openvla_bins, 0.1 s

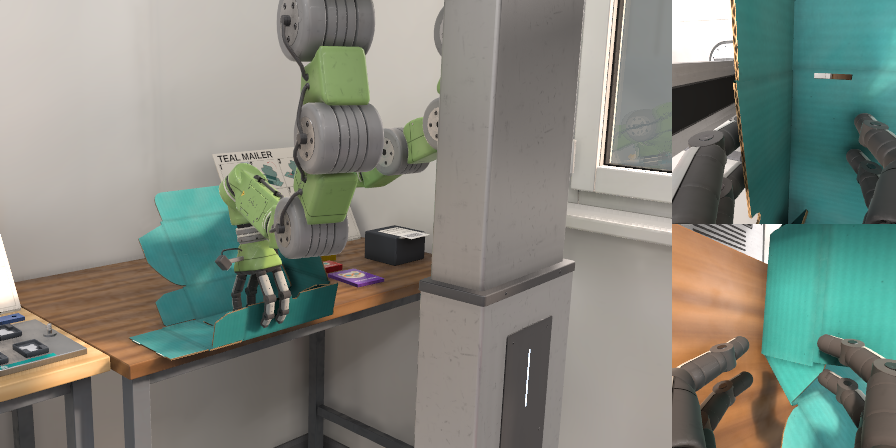R -99 96 1737, -22 85 -48, -45 -52 -72, 59, tips 18 -38 146, 18 37 146, -18 40 147, -18 -38 146. L -131 179 1504, 17 98 4, -67 8 73, 67, tips 19 70 146, 18 -13 146, -18 -13 147, -18 69 146. Base. Camera 1324, 2 -98 -21

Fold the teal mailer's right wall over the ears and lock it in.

127 128 128 125 123 128 155 128 128 128 128 128 128 128 128 128 128 128 128 128 128 128 128 128 128 106 128 128 128 128 128 128 128 128 128 128 128 128 128 128 128
